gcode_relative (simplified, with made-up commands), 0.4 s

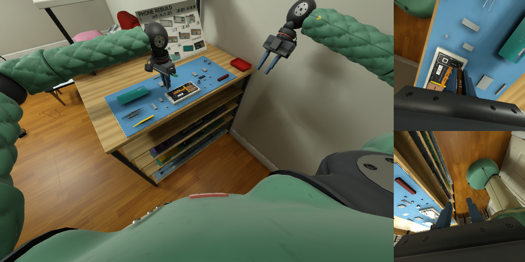R 614 -455 157, -20 46 -86, -91 -41 0, 34. L 711 -9 84, 0 0 -100, 80 61 0, 12. Base. Camera 130 -21 506, 54 -13 -83, -24 -97 0

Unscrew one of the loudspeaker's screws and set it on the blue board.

T2 G91 G1 X0.4 Y-0.3 Z0.1 A0.1 B0.2 C47.4 S0.2
